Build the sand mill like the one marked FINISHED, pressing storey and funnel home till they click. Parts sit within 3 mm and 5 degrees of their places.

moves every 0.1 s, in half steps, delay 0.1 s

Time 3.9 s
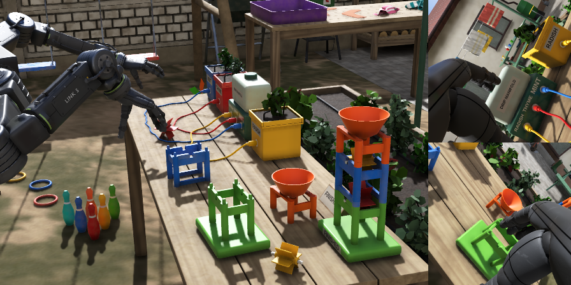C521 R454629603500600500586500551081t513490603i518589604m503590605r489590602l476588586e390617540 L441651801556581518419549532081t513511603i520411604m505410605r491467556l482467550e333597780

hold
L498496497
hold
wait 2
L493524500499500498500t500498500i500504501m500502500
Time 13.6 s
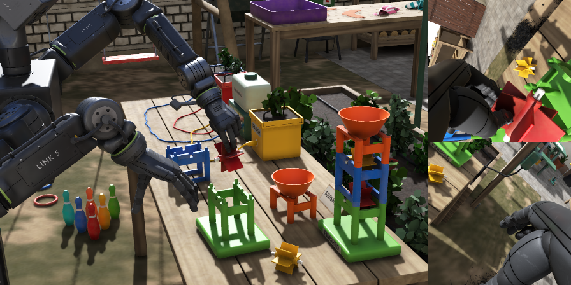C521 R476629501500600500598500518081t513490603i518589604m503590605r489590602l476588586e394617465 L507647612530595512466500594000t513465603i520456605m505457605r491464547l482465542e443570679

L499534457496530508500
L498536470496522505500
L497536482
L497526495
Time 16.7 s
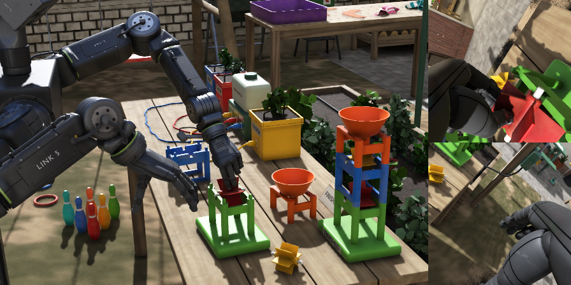C521 R476629501500600500598500518081t513490603i518589604m503590605r489590602l476588586e394617465 L507666605530595507477500597000t513466603i520457605m505458605r491464547l482465542e452585675

hold
L497496502
L497492502
L497488502
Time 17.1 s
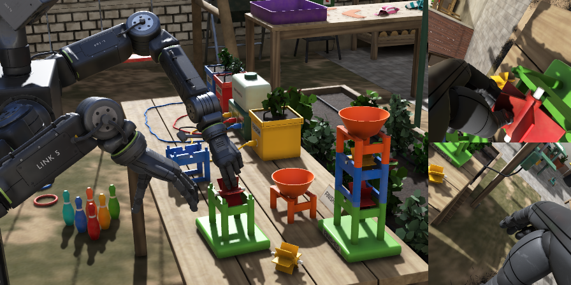C521 R476629501500600500598500518081t513490603i518589604m503590605r489590602l476588586e394617465 L507666605530595507477500597000t513466603i520457605m505458605r491464547l482465542e452584676

L497486502500502500500
L497490502501506497500
L497496502502508496500
L497502499
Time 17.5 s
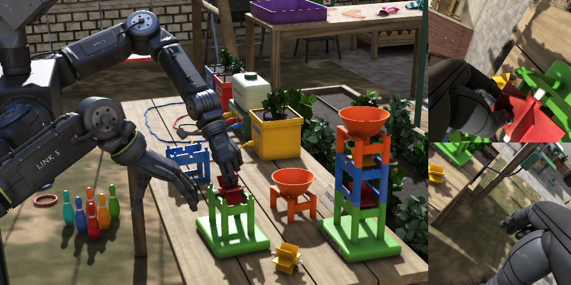C521 R476629501500600500598500518081t513490603i518589604m503590605r489590602l476588586e394617465 L507664606531595506479500598000t513466603i520457605m505457605r491464547l482465542e451585677

L497508499
L497512499
L497514502e503518505
L497514502
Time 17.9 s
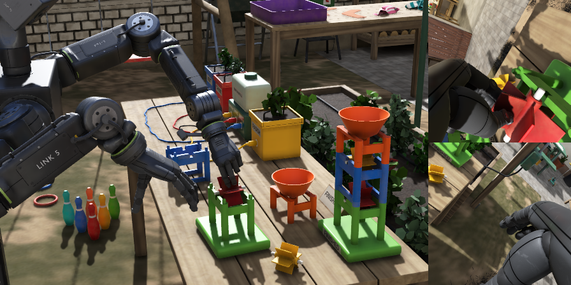C521 R476629501500600500598500518081t513490603i518589604m503590605r489590602l476588586e394617465 L507666605532595507481499598000t513466603i520457605m505457605r491464547l482465542e452586677

L497512502
L498512501
L498510501
hold
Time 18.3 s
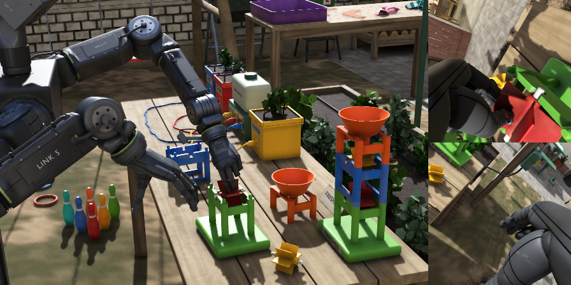C521 R476629501500600500598500518081t513490603i518589604m503590605r489590602l476588586e394617465 L507668605532595507481500598000t513466603i520457605m505458605r491464547l482465542e452588677

L497502502
hold
hold
Lt504468481i494520488m498519487
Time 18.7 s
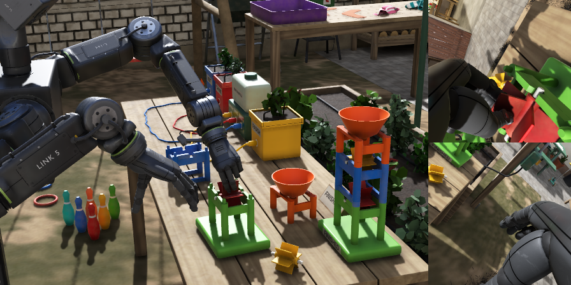C521 R476629501500600500598500518081t513490603i518589604m503590605r489590602l476588586e394617465 L507669605532595507481500598000t513466603i520457605m505457605r491464547l482465542e452588677

Lt501487495i498508497m499508496
Lt500501500i500499500m500499500
Li500499500
Lt500501500i500498500m500498500
